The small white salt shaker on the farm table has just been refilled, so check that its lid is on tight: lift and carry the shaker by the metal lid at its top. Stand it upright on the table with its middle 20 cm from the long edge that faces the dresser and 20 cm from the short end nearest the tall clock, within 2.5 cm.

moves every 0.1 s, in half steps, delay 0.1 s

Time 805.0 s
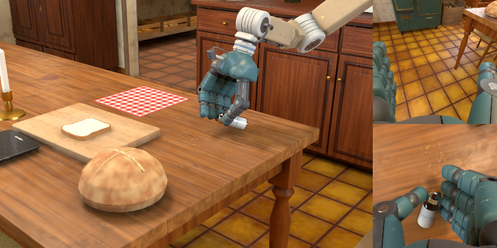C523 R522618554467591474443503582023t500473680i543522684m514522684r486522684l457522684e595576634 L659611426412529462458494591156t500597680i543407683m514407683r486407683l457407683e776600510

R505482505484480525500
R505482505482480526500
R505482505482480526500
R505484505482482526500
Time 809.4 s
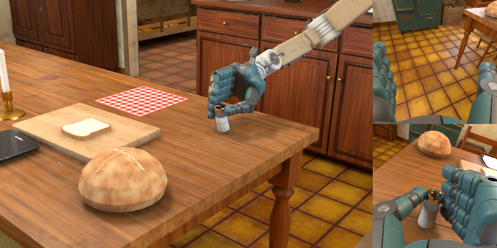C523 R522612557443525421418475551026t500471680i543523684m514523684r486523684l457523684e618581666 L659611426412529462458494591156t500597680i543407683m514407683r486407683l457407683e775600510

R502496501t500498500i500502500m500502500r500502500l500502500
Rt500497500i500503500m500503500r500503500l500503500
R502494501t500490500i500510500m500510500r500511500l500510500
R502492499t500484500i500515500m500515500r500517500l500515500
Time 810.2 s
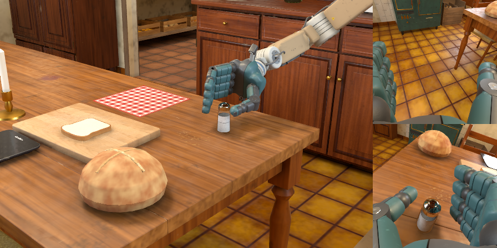C523 R522610557444528422417475551069t500451680i543546683m514546683r486546683l457546683e616579667 L659611426412529462458494591156t500597680i543407683m514407683r486407683l457407683e775600510

R509446510517500487500t500494500
R513438515520500484500
R519438522524500483500
R524444528524500483500
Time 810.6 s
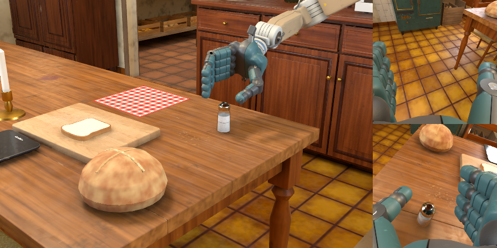C523 R524599559447544427415477547084t500444680i543553683m514553683r486553683l457553683e608564674 L659611426412529462458494591156t500597680i543407683m514407683r486407683l457407683e775600510

R528456534522500483500
R529466536519500486500
R527476530515500487500
R521484523512498490500
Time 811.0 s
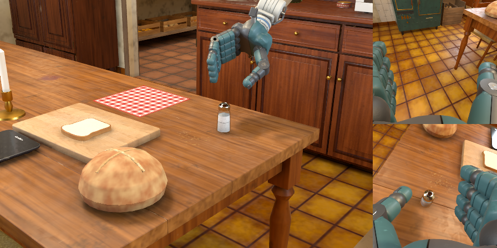C523 R529592566453560436413479544084t500444680i543554683m514554683r486554683l457554683e600538680 L659611426412529462458494591156t500597680i543407683m514407683r486407683l457407683e775600510

R514490515507498494500
hold
hold
hold
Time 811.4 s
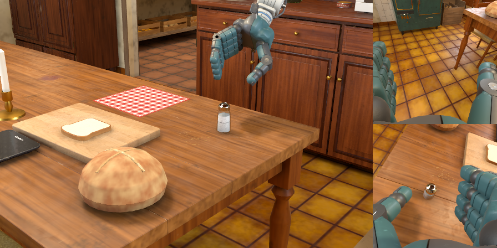C523 R531591569456565438412481543084t500444680i543554683m514554683r486554683l457554683e598526680 L659611426412529462458494591156t500597680i543407683m514407683r486407683l457407683e775600510

hold
hold
R503494503
R504494505
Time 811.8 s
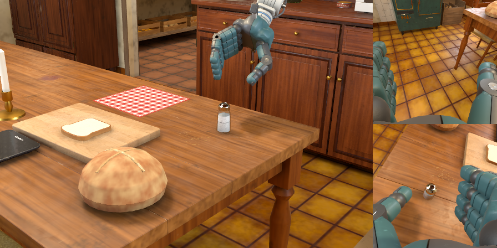C523 R531591569456565438412481543084t500444680i543554683m514554683r486554683l457554683e598526680 L659611426412529462458494591156t500597680i543407683m514407683r486407683l457407683e775600510

hold
R505494503
hold
hold
hold
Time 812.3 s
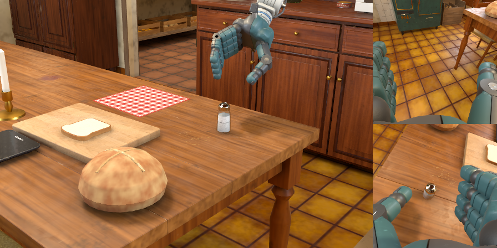C523 R531590569456565438412481543084t500444680i543554683m514554683r486554683l457554683e598525680 L659611426412529462458494591156t500597680i543407683m514407683r486407683l457407683e775600510

hold
hold
hold
hold
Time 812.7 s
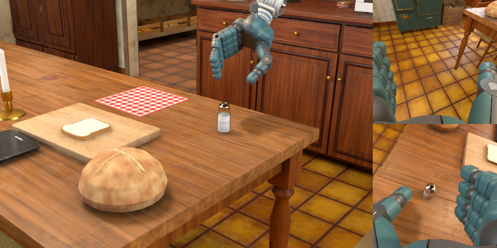C523 R531590569456565438412481543084t500444680i543554683m514554683r486554683l457554683e598525680 L659611426412529462458494591156t500597680i543407683m514407683r486407683l457407683e775600510

hold
hold
hold
hold
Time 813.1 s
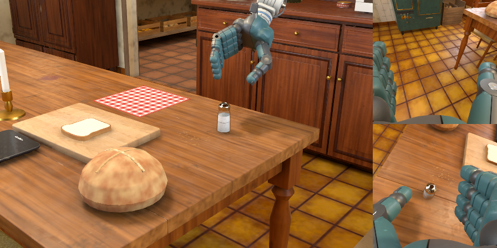C523 R531590569456565438412481543084t500444680i543554683m514554683r486554683l457554683e598525680 L659611426412529462458494591156t500597680i543407683m514407683r486407683l457407683e775600510

hold
hold
hold
hold
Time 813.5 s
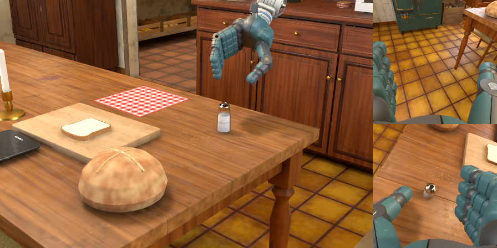C523 R531590569456565438412481543084t500444680i543554683m514554683r486554683l457554683e598525680 L659611426412529462458494591156t500597680i543407683m514407683r486407683l457407683e775600510

done
